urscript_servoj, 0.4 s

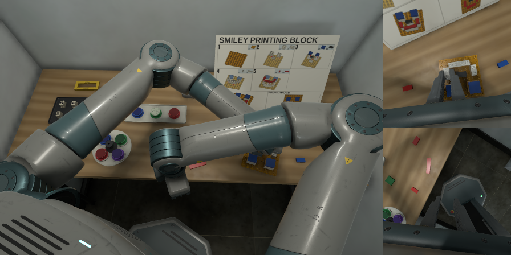R joints 101 3 -94 135 -85 80 -9, 304 42 166, 1 0 -100, -64 -77 0, 34. L joints 87 2 -102 98 65 -87 -66, 594 -80 60, 36 10 -93, 26 -96 0, 14. Torso joints 688. Base. Camera 175 -113 878, 38 28 -88, 55 -83 -3
servoj([1.7649, 0.0502, -1.6437, 2.3576, -1.4841, 1.3961, -0.1594]) # right
rq_move(186) # right
servoj([1.5188, 0.0403, -1.7855, 1.7028, 1.1271, -1.5150, -1.1484]) # left
rq_move(226) # left
set_torso([0.688])
set_base([0.000, 0.000, 0.0000])

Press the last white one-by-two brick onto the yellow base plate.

servoj([1.7641, 0.0489, -1.6444, 2.3559, -1.4850, 1.3960, -0.1599]) # right
servoj([1.5032, 0.0412, -1.7975, 1.6970, 1.1103, -1.5042, -1.1468]) # left
rq_move(254) # left
set_base([0.000, 0.000, 0.0001])
